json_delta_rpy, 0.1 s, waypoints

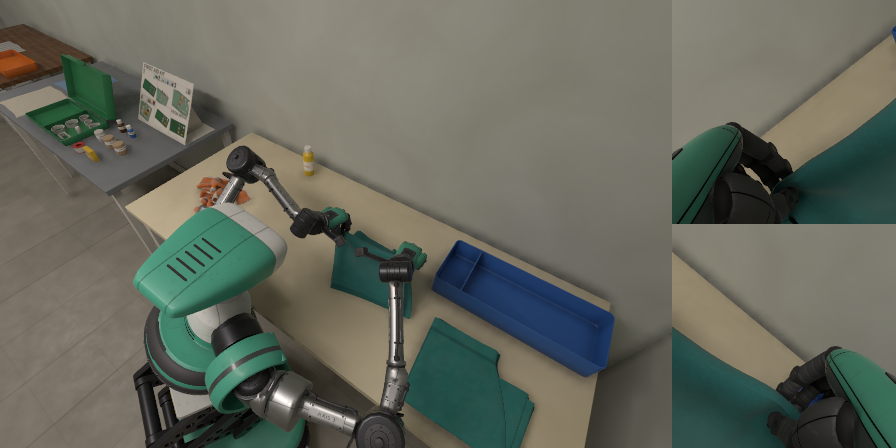R 603 -142 972, 21 12 -97, 86 45 24, 1, tips 19 45 121, 23 62 126, 3 60 126, -13 53 122, -28 55 109. L 514 55 972, 23 8 -97, -91 -34 -24, 0, tips 18 -47 120, 22 -61 126, 5 -59 125, -12 -54 122, -28 -55 110. Base. Camera 134 -513 1761, 36 57 -74, 85 -52 1

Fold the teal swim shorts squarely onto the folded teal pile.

{"right": {"position": {"x": 12.8, "y": 3.4, "z": 30.7}, "rotation": {"roll": 2.5, "pitch": -5.0, "yaw": -0.1}, "grip": 0.00, "thumb": {"thumb_x": 2.2, "thumb_y": 33.3, "thumb_z": -21.2}, "index": {"index_x": -3.7, "index_y": -27.2, "index_z": -12.3}, "middle": {"middle_x": 2.1, "middle_y": -12.6, "middle_z": -6.4}, "ring": {"ring_x": 0.0, "ring_y": -0.3, "ring_z": -0.1}, "little": {"little_x": 0.1, "little_y": -0.1, "little_z": 0.0}}, "left": {"position": {"x": 3.8, "y": 7.9, "z": 31.0}, "rotation": {"roll": 2.2, "pitch": -5.0, "yaw": 0.0}, "thumb": {"thumb_x": 3.9, "thumb_y": -30.0, "thumb_z": -19.1}, "index": {"index_x": -2.3, "index_y": 25.5, "index_z": -11.4}, "middle": {"middle_x": 0.1, "middle_y": 12.0, "middle_z": -5.9}, "ring": {"ring_x": 0.1, "ring_y": 0.4, "ring_z": -0.2}}, "base": {"forward": 0.2, "left": -0.5, "turn_left": 0.0}}
